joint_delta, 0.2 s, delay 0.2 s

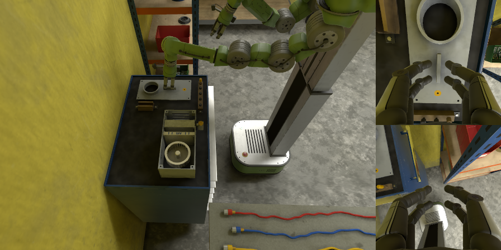R joints -6 -57 96 91 122 135 -127, 431 -196 182, 39 -9 -91, -21 -98 1, 24, tips 18 -20 147, 18 20 147, -18 20 146, -18 -20 147. L joints -13 40 32 25 144 108 -113, 689 70 51, 14 0 -99, -2 -100 0, 25, tips 18 21 147, 18 -21 147, -18 -21 146, -18 21 146. Torso joints 821. Base. Camera 542 920 926, 4 -55 -83, -100 -2 -3

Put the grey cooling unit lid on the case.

R500500500501500500500499i500500500m500500500r500500500 L499510461500519460526499t500500500i500500500m500500500r500500500 B500500500
